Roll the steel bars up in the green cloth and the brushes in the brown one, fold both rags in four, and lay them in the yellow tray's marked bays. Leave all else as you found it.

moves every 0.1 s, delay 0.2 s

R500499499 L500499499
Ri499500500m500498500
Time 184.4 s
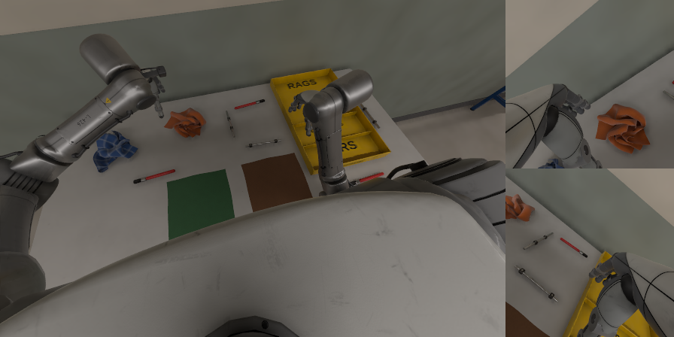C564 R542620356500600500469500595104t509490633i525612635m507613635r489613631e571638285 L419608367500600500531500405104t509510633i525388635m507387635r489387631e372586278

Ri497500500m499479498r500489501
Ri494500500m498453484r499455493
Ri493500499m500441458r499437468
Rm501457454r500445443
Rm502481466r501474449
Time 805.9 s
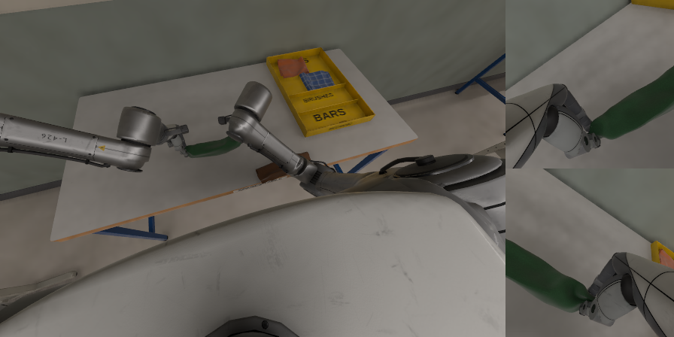C564 R488633347499598478473520594000t517539634i519553635m507548568r488546560e556633302 L437633332513598482528479406000t516463635i519447635m507451568r489453560e368533286

Rt506543477 Lt506456477 B500497500
Rt506543477 Lt506456477 B500497500
Rt506543477 Lt506456477 B500497500
Rt506543477 Lt506456477
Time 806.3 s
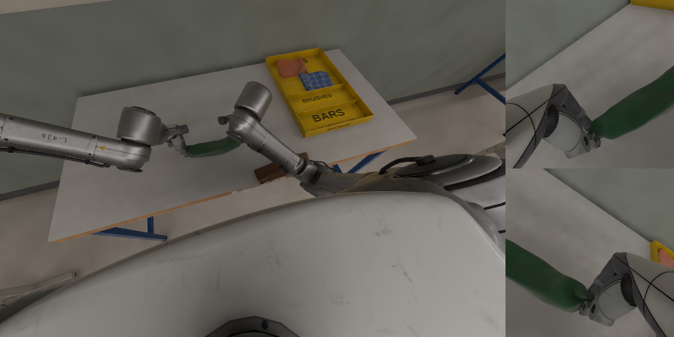C564 R488633347499598478473521594000t517539634i519553635m507548568r488546560e556633301 L437633332512598482528479406000t516463635i519447635m507451568r489453560e368533286

Rt506543477 Lt506456477 B501498500
Rt506543477 Lt506456477
Rt506543477 Lt506456477 B500498500
Rt506543477 Lt506456477
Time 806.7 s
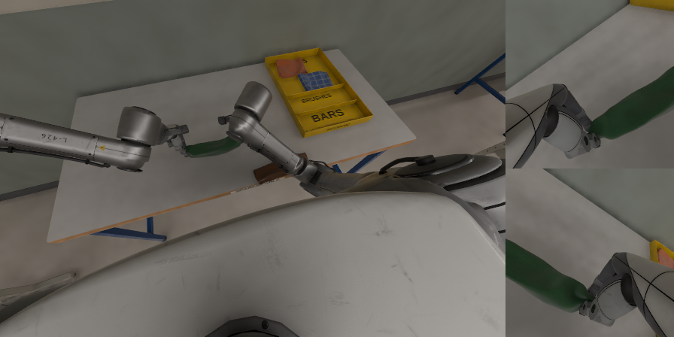C564 R488633347499598478473520594000t517539634i519553635m507548568r488546560e556633301 L437633332513598482528479406000t516463635i519447635m507451568r489453560e368533286

Rt506543477 Lt506456477
Rt506543477 Lt506456477
Rt506543477 Lt506456477
Rt506543477 Lt506456477 B500499500
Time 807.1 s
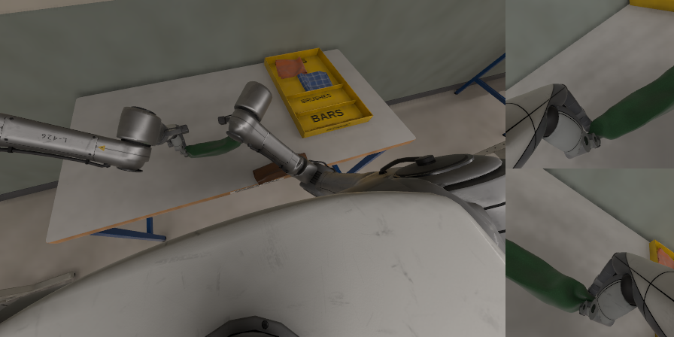C564 R488633347499598478473520594000t517539634i519553635m507548568r488546560e556633301 L437633332512598482528479406000t516463635i519447635m507451568r489453560e368533286

Rt506543477 Lt506456477
Rt506543477 Lt506456477 B500498500
Rt506543477 Lt506456477
Rt506543477 Lt506456477 B501498500
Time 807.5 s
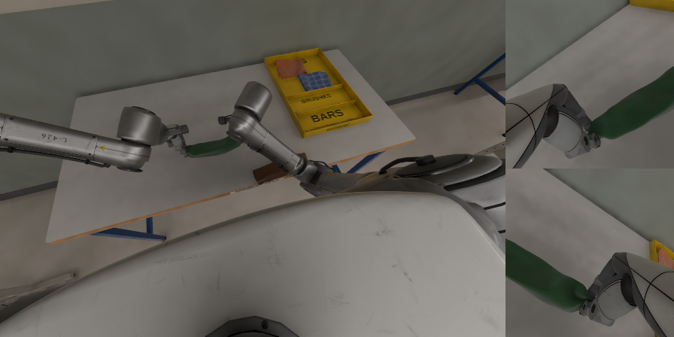C564 R488633347499598478473521594000t517539634i519553635m507548568r488546560e556633301 L437633332513598482528479406000t516463635i519447635m507451568r489453560e368533285

Rt506543477 Lt506456477 B501497500
Rt506543477 Lt506456477 B500497500
Rt506543477 Lt506456477 B500497500
Rt506543477 Lt506456477 B500496500
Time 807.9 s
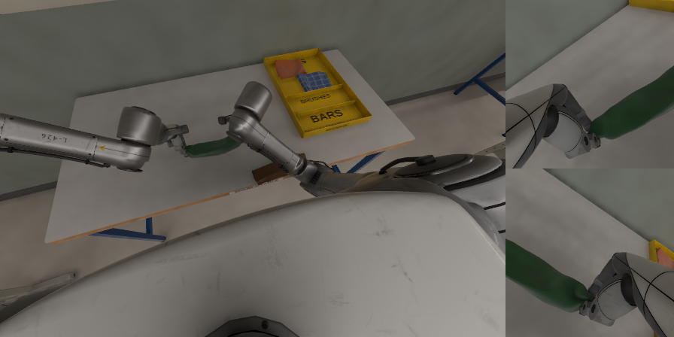C564 R489633347499598478473521594000t517539634i519554635m507548568r488546560e556633301 L437633332513598482528479406000t516463635i519447635m507451568r489453560e368533285

Rt506543477 Lt506456477 B501496500
Rt506543477 Lt506456477 B501496500
Rt506543477 Lt506456477 B500496500
Rt506543477 Lt506456477 B500495500
